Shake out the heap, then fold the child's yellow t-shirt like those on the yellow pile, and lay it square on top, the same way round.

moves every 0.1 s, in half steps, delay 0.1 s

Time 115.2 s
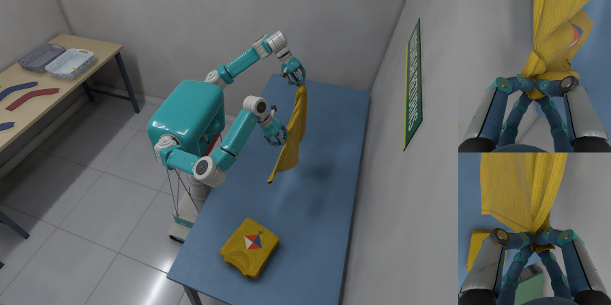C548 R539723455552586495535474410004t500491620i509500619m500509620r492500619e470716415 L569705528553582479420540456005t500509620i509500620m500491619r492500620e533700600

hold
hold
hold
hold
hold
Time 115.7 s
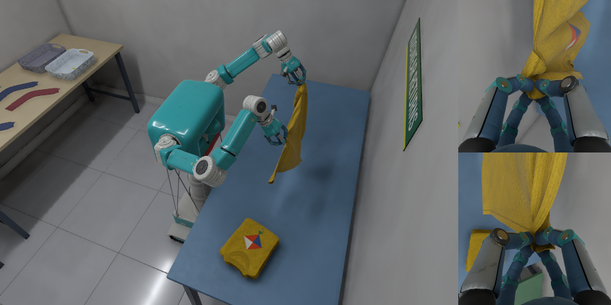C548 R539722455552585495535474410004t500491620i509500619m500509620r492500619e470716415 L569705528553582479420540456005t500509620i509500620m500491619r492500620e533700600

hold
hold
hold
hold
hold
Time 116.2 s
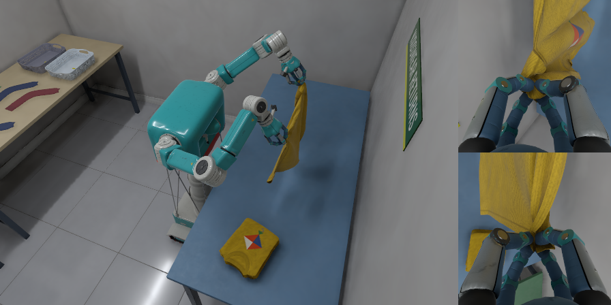C548 R539722455552585495535474410004t500491620i509500619m500509620r492500619e470716415 L569705528553582479420540456005t500509620i509500620m500491619r492500620e533700600

hold
hold
hold
hold
hold
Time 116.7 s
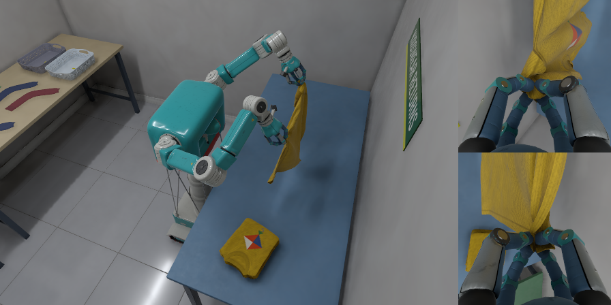C548 R539722455552585495535474410004t500491620i509500619m500509620r492500619e470716415 L569705528553582479420540456005t500509620i509500620m500491619r492500620e533700600

hold
hold
hold
hold
hold
hold
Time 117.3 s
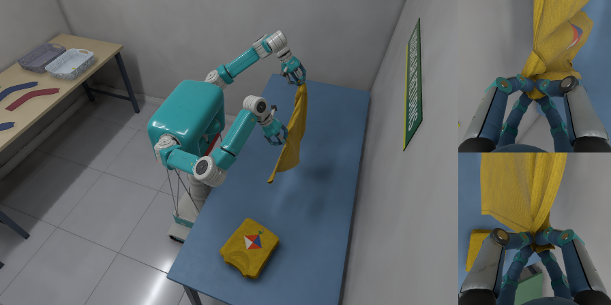C548 R539722455552585495535474410004t500491620i509500619m500509620r492500619e470716415 L569705528553582479420540456005t500509620i509500620m500491619r492500620e533700600

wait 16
L500496502
R504498498498500498500 L506498500498500498500
R512498494498500494500 L512500498498500496500
R520500492498500492500 L520502494498500494500
R524500488496500490500 L528502492496500492500
R532500486494500488500 L534506492494500490500
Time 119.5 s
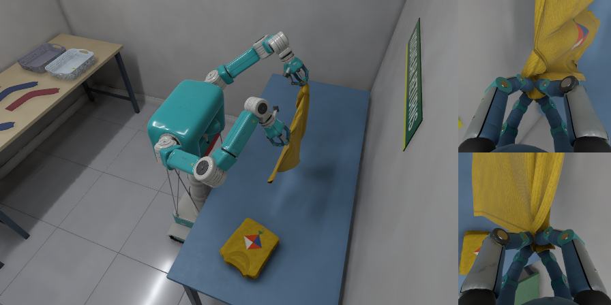C548 R543723453556583494534471411004t500491620i509500619m500509620r492500619e470717414 L573706527555580477421542456005t500509620i509500620m500491619r492500620e533700600

R540500484494500486500t500522483 L542506492494500486500
R546500482494500484500 L550508488494500484500
R550500478492500482500e504506500 L556508486494500484500
R554502476492500480500 L558510486492500484500
R552500476492500480500 L556508488492500482500
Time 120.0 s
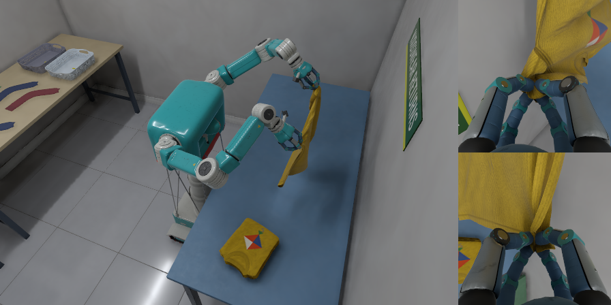C548 R558723447568572489529460413004t500491620i509500619m500509620r492500619e472720415 L588709524566570473428550453005t500509620i509500620m500491619r492500620e537705600

R548502480492500482500 L552508488494500484500
R542500482492500484500 L544506488494500486500
R534500484494500486500r530500473 L536506490494500488500
R526498488496500488500 L530502494496500490500
R520498492496500492500 L522502496496500492500
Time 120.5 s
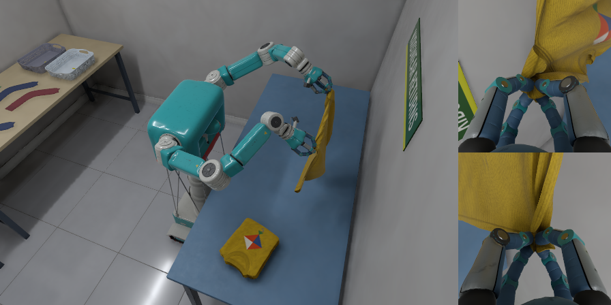C548 R569724443577562485523452415004t500491620i509500619m500509620r492500619e474723415 L600711521574560470434556450005t500509620i509500620m500491619r492500620e539709599

R514498494498500494500 L516500498496500494500
R506498496 L508498500
hold
hold
hold
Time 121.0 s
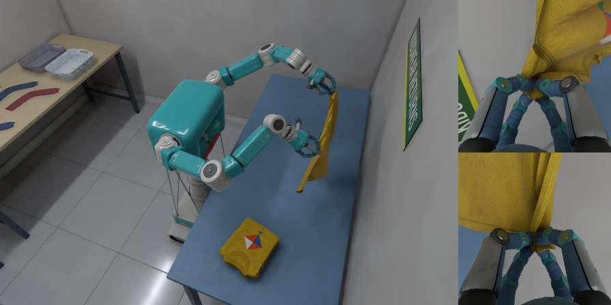C548 R572724441579559485521450416004t500491620i509500619m500509620r492500619e475724416 L603712520576557469436557449005t500509620i509500620m500491619r492500620e539711599

hold
hold
hold
L496494502
hold
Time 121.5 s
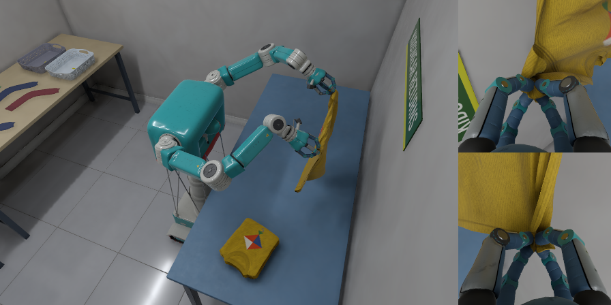C548 R571724441579559485521450416004t500491620i509500619m500509620r492500619e475724416 L603712520576558469436557449005t500509620i509500620m500491619r492500620e539711599

hold
hold
hold
hold
hold
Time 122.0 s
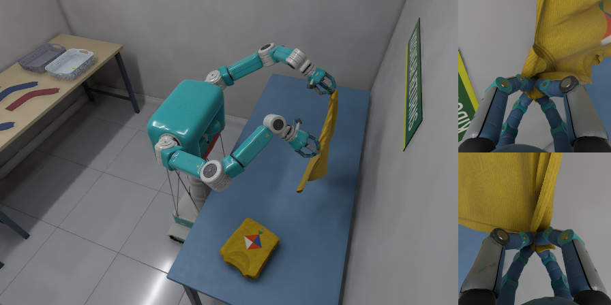C548 R571724441579559485521450416004t500491620i509500619m500509620r492500619e475724416 L603712520576558469436557449005t500509620i509500620m500491619r492500620e539711599

hold
hold
hold
hold
hold
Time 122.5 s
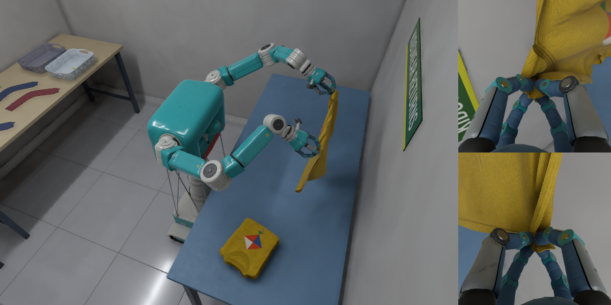C548 R571724441579559485521450416004t500491620i509500619m500509620r492500619e475724416 L603712520576558469436557449005t500509620i509500620m500491619r492500620e539711599

hold
hold
hold
hold
hold
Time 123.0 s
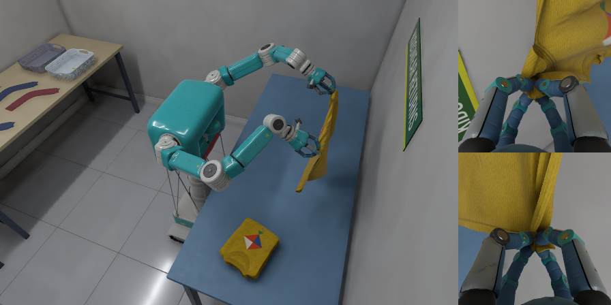C548 R571724441579559485521450416004t500491620i509500619m500509620r492500619e475724416 L603712520576558469436557449005t500509620i509500620m500491619r492500620e539711599

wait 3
R502498500498502498500 L500498500500500498500
R506500498 L506500498
R516506494498500496500 L516504494498500496500
R526512488496502494500 L526506488496500492500
R540518482494502490500 L540510482496500490500
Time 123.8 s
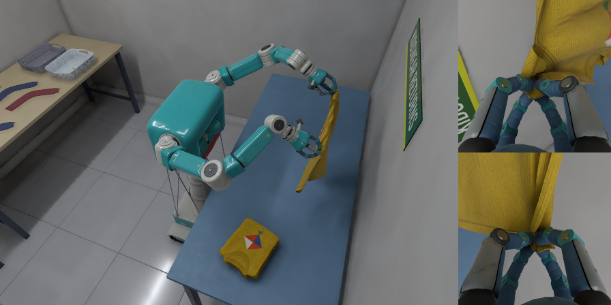C548 R574726440580557483519448417004t500491620i509500619m500509620r492500619e476726417 L606712519577555469437559449005t500509620i509500620m500491619r492500620e540712597

R548522480492502488500 L548512478496500488500
R552524478492504488500e516514516 L552512478496500488500
R550522480494504488500 L550512478494500488500
R542516484494502490500 L542510482494500488500
R532514488494502492500 L532506486496500490500
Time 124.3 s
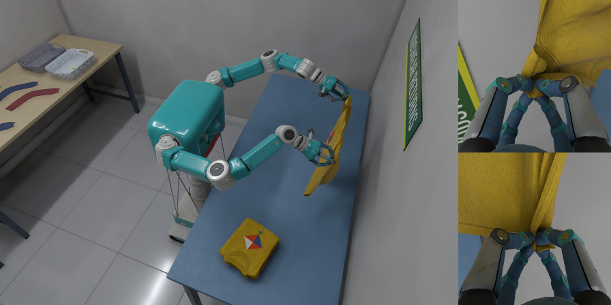C548 R587732435584549478512442419004t500490620i509500619m500509620r492500619e480729420 L619716514582547467443562447005t500509620i509500620m500491619r492500620e542716591

R518508492 L518504492498500494500
R508502496498500496500 L508500496
R502498498
hold
L498496502
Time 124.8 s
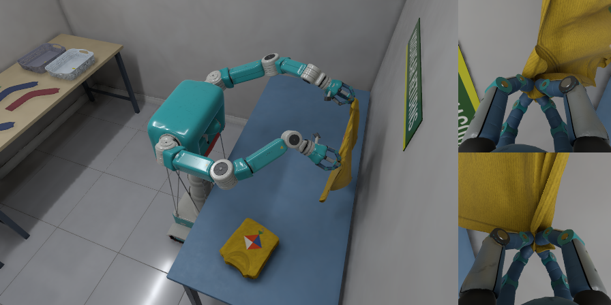C548 R593734433586545476509440421004t500490620i509500619m500509620r492500619e482732423 L624718511584543466446564446005t500509620i509500620m500491619r492500620e543718588

hold
hold
hold
R496494500
hold
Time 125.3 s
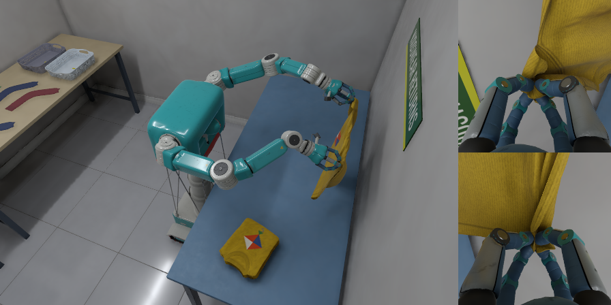C548 R593734433586545476509440421004t500490620i509500619m500509620r492500619e482732423 L624718511584543466446564446005t500509620i509500620m500491619r492500620e543718588

hold
hold
hold
hold
hold
